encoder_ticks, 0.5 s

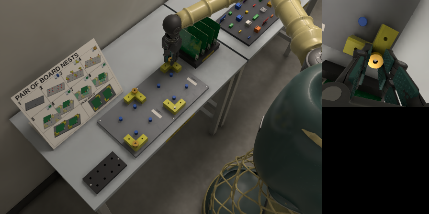R joints 83 62 86 112 -97 -82 153, 673 -316 52, 0 0 -100, 98 -20 0, 23. Torso joints 716. Base. Camera 323 640 1317, 20 -46 -86, -92 -39 0
2993,2750,3028,3325,945,1115,3785,23,716,0,0,2048

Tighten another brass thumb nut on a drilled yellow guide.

2994,2751,3028,3325,946,1116,3783,36,716,0,0,2048
